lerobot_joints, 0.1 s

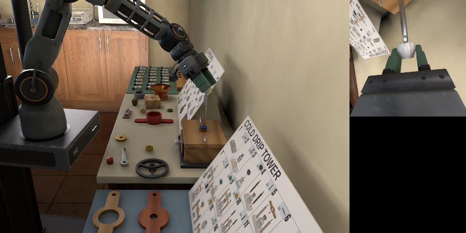R joints -18 17 106 -56 34 -98, 589 80 252, 65 -27 -71, 38 93 -1, 36. Torso joints 442. Base. Camera 574 -840 547, -9 91 -41, 99 11 3
{"j1.pos": -17.9, "j2.pos": 16.6, "j3.pos": 106.0, "j4.pos": -56.5, "j5.pos": 33.6, "j6.pos": -98.1, "grip.pos": 38, "t1.pos": 442.2, "forward.pos": 0.0, "left.pos": 0.0, "turn_left.pos": 0.0}

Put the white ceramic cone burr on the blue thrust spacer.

{"j1.pos": -17.9, "j2.pos": 17.9, "j3.pos": 107.2, "j4.pos": -59.9, "j5.pos": 32.3, "j6.pos": -94.1, "grip.pos": 0, "t1.pos": 442.2, "forward.pos": 0.1, "left.pos": 0.0, "turn_left.pos": 0.0}
